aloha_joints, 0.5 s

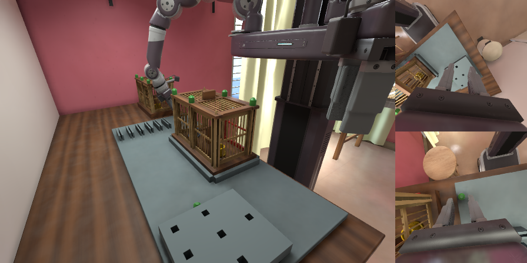R joints 36 67 31 66 -24 42 -15, 292 -432 838, -45 0 -89, -1 100 0, 34. L joints 26 19 32 105 0 24 -72, 366 339 1045, 1 0 -100, 71 71 0, 34. Torso joints 856. Base. Camera 650 434 1137, -45 -79 -43, -86 51 -3
[0.461, 0.328, 0.564, 1.829, 0.005, 0.414, -1.249, 0.37, 0.630, 1.164, 0.539, 1.144, -0.417, 0.725, -0.262, 0.36, 0.856, 0.000, 0.000, 0.000]

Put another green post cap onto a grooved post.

[0.461, 0.299, 0.564, 1.830, 0.005, 0.441, -1.249, 0.37, 0.630, 1.149, 0.549, 1.160, -0.425, 0.720, -0.253, 0.36, 0.846, 0.000, 0.000, 0.000]
